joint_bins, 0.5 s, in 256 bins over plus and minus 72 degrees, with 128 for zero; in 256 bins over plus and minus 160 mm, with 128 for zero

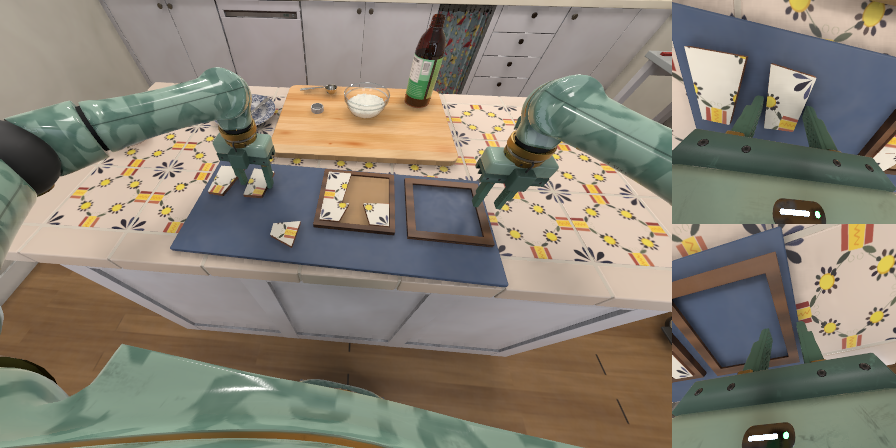R joints 82 40 -78 85 116 -113 77, 541 -241 958, 0 0 -100, 6 -100 0, 36. L joints 83 46 -84 86 113 -103 74, 534 284 930, 0 0 -100, 3 -100 0, 56. Torso joints 340. Base. Head 11 54. Camera 137 13 1366, 57 11 -81, 18 -98 0

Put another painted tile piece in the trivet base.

128 128 128 128 128 128 128 82 130 128 128 128 131 126 129 80 128 128 128 128 128 128
